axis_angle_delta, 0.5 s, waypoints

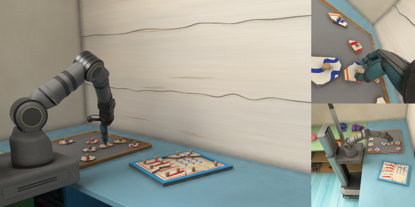R 518 237 798, 0 0 -100, 55 83 0, 26, tips 13 20 104, 18 59 105, 3 59 105. Base. Camera -435 -1113 1228, 68 71 -16, 72 -69 -3

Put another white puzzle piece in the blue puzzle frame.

position: 0.0 -0.1 -0.7; gripper: 1.6; thumb: 0.1 1.1 0.1; index: 0.0 -0.7 0.1; middle: 0.0 -0.7 0.1
base: 0.0 0.0 0.0
